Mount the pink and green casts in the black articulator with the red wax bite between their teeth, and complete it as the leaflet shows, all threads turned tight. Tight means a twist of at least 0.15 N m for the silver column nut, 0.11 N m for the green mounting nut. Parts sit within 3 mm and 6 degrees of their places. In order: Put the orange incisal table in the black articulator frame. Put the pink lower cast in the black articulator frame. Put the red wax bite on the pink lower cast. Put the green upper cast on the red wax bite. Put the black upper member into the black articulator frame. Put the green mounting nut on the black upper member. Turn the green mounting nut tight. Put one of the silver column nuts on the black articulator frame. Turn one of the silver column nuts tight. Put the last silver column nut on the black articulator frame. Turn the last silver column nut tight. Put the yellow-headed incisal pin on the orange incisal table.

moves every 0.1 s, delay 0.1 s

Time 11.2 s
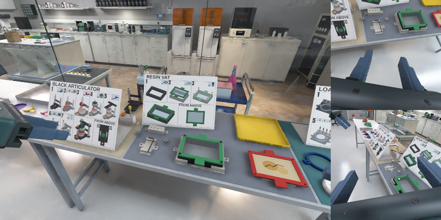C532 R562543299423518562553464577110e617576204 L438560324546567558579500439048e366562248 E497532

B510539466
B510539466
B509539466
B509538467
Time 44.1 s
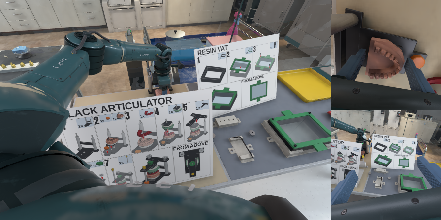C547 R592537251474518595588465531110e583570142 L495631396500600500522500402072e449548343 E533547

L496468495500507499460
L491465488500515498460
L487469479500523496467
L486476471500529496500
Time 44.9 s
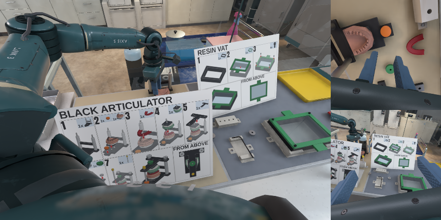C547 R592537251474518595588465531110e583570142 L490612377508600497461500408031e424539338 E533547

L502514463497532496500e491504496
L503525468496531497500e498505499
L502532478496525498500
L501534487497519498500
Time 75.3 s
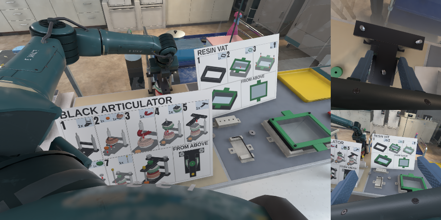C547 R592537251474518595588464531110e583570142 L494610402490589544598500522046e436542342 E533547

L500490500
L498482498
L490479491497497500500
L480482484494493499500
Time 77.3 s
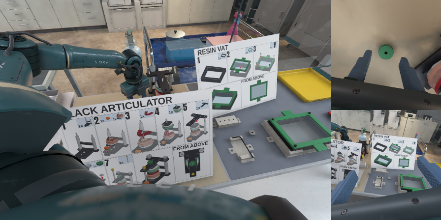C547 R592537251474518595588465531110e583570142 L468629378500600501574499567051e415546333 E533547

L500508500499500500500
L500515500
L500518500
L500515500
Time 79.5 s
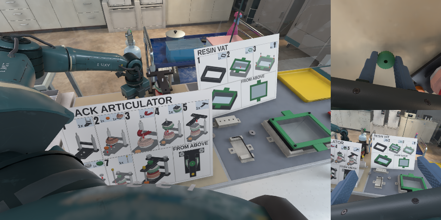C547 R592537251474518595588464531110e583570142 L469628378500600500574500567030e415545333 E533547

L509455505
L515455509
L519458512e516487510
L525463516
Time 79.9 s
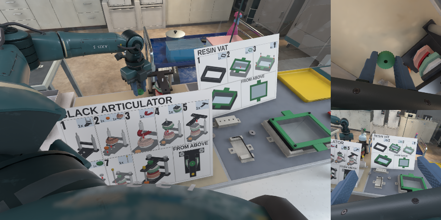C547 R592537251474518595588464531110e583570142 L474609381500600500574500567030e418540335 E533547

L529469519500500501500
L530478519
L529486519
L526492516
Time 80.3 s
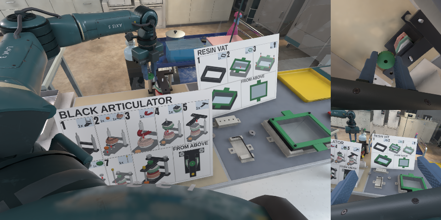C547 R592537251474518595588465531110e583570142 L485597389499600499574501567030e431537341 E533547

L523496514
L517498511
L512500508
L506500504
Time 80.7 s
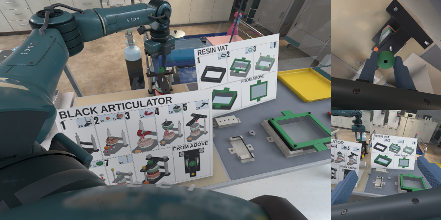C547 R592537251474518595588465531110e583570142 L494595395499600500574501567030e441537343 E533547

hold
hold
L500500500
L500503501
L500505501
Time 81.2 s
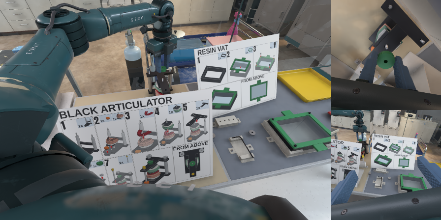C547 R592537251474518595588465531110e583570142 L495595396499600500574500567030e442537343 E533547

L500506500
L500506500
L500506500
L500506501
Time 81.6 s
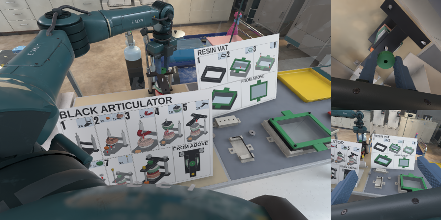C547 R592537251474518595588464531110e583570142 L495598396499600500574501567030e442538343 E533547

L500505501500500499500
L499505500
L499506500
L500506500
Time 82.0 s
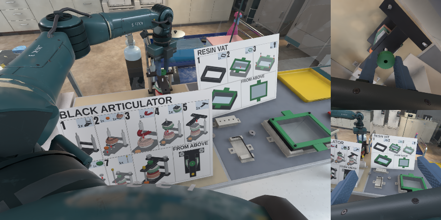C547 R592537251474518595588464531110e583570142 L495600396500600500574500567030e442539343 E533547

L500506501
L500506501
L500506500
L500505500
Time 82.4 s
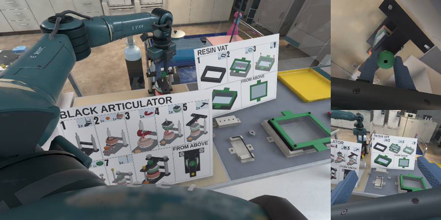C547 R592537251474518595588465531110e583570142 L495603396500600500574500567030e442541343 E533547

L500505500
L500505500
L500505500
L500505500
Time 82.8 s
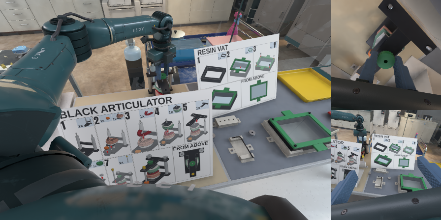C547 R592537251474518595588465531110e583570142 L495605396500600500574500567030e443542343 E533547

L500505500
L500505500
L499505500
L499505500
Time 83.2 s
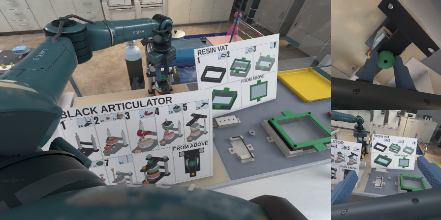C547 R592537251474518595588465531110e583570142 L495607396500600500574500567030e443542343 E533547

L500506501
L500501501
hold
hold
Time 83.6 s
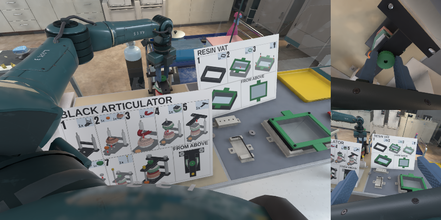C547 R592537251474518595588464531110e583570142 L495607396500600500574500567030e443542343 E533547

hold
hold
hold
L499501500500500500505
L499502500
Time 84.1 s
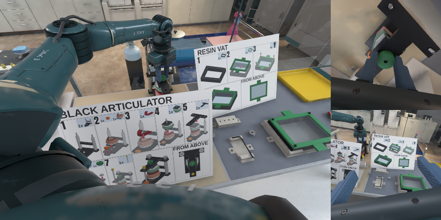C547 R592537251474518595588464531110e583570142 L495607396500600500574500567030e443542343 E533547

L499504500500503500500
L499504500500520500500
L500504500500539500500
L500504500500548500500
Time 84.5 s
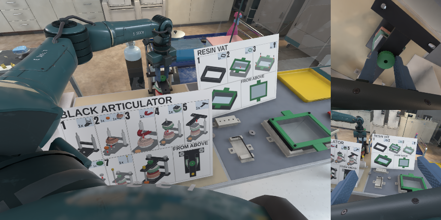C547 R592537251474518595588464531110e583570142 L495608397500600500590500543031e443543343 E533547

L499504500500549500500
L499504500500549500500
L499504500500549500500
L499504500500549500500
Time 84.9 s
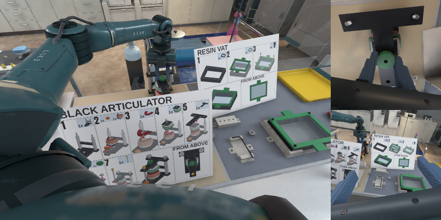C547 R592537251474518595588464531110e583570142 L495608397500600500596500472031e443543343 E533547

L500504500500550500500
L500504500500550500500
L499504500500550500500
L499504500500549500500
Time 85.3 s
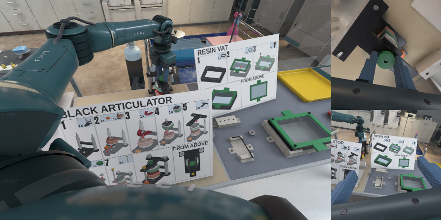C547 R592537251474518595588464531110e583570142 L495608397500600500553500415031e443543343 E533547

L499504500500546500500
L499504500500529500500
L499504500500511500500
hold
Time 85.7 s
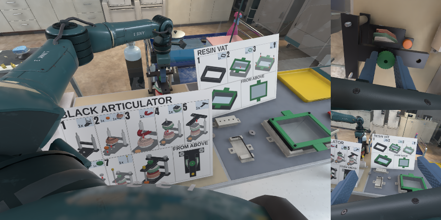C547 R592537251474518595588464531110e583570142 L495608396500600500512500401031e443543343 E533547

hold
L499502500
L499501500500500500510
L499501500500500500507
hold
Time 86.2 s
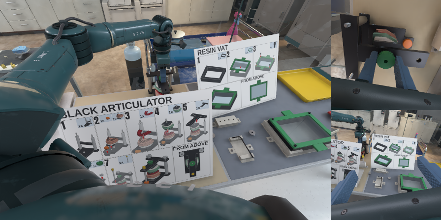C547 R592537251474518595588465531110e583570142 L495608396500600500512500401040e442544343 E533547

L501499500
L501499500500497500500
L500499501500479500500
L500500501500459500500e502496501
